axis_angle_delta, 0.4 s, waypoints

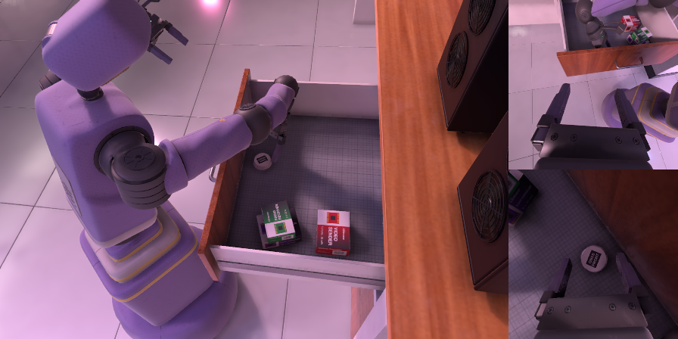R 397 -89 616, -61 -13 -78, -21 98 0, 68. L 353 173 833, 34 -73 -59, -91 -42 1, 68. Camera 46 -589 1405, 31 49 -82, 76 -64 -10

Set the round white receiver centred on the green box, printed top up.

right position: -0.9 -0.3 -2.5; rotation: -0.06 -0.12 -0.99 1.8
left position: 0.0 0.0 0.0; rotation: 0.98 -0.18 -0.07 0.1
